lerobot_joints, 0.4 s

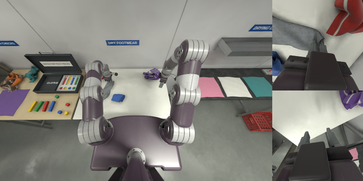R joints 5 50 -12 113 0 28 -75, 471 -226 1013, 1 0 -100, 94 -35 1, 60. L joints 10 77 1 61 1 38 69, 586 277 877, 5 -1 -100, 98 -18 5, 15. Torso joints 829. Base. Head 0 60. Camera 11 0 1687, 50 0 -87, 0 -100 0
{"right_j1.pos": 5.3, "right_j2.pos": 50.0, "right_j3.pos": -12.3, "right_j4.pos": 113.4, "right_j5.pos": 0.0, "right_j6.pos": 28.2, "right_j7.pos": -75.1, "right_grip.pos": 64, "left_j1.pos": 9.9, "left_j2.pos": 77.5, "left_j3.pos": 1.0, "left_j4.pos": 60.7, "left_j5.pos": 1.4, "left_j6.pos": 38.2, "left_j7.pos": 68.6, "left_grip.pos": 16, "t1.pos": 828.5, "forward.pos": 0.0, "left.pos": 0.0, "turn_left.pos": 0.0, "pan.pos": 0.0, "tilt.pos": 60.0}

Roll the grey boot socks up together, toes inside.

{"right_j1.pos": 5.3, "right_j2.pos": 50.1, "right_j3.pos": -12.3, "right_j4.pos": 113.3, "right_j5.pos": 0.0, "right_j6.pos": 28.2, "right_j7.pos": -75.1, "right_grip.pos": 64, "left_j1.pos": 9.0, "left_j2.pos": 84.1, "left_j3.pos": -2.8, "left_j4.pos": 51.2, "left_j5.pos": 0.3, "left_j6.pos": 47.0, "left_j7.pos": 70.4, "left_grip.pos": 48, "t1.pos": 828.4, "forward.pos": 0.0, "left.pos": 0.0, "turn_left.pos": 0.0, "pan.pos": 0.0, "tilt.pos": 60.0}
